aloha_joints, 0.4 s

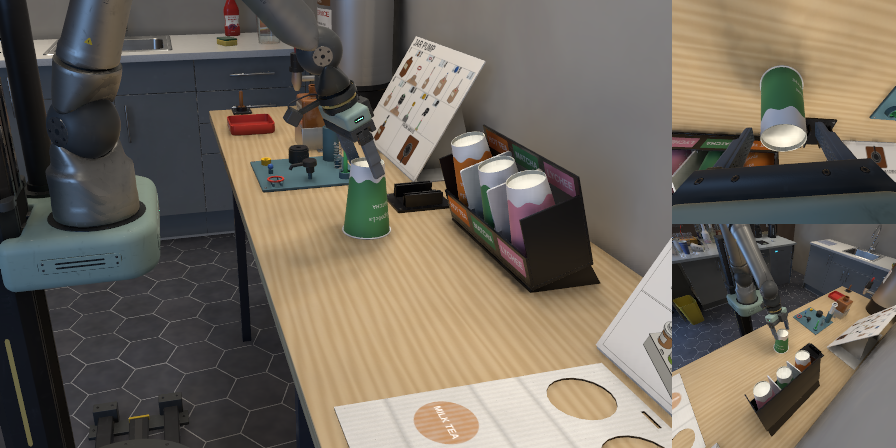R joints 44 17 38 124 -6 20 -16, 514 -58 132, 38 8 -92, -20 98 0, 83. Torso joints 520. Camera 180 -1163 502, 23 89 -39, 97 -25 0
[0.777, 0.295, 0.659, 2.172, -0.102, 0.356, -0.286, 0.76, 0.520]

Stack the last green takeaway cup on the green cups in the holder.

[0.730, 0.328, 0.616, 2.177, -0.140, 0.315, -0.253, 0.76, 0.520]
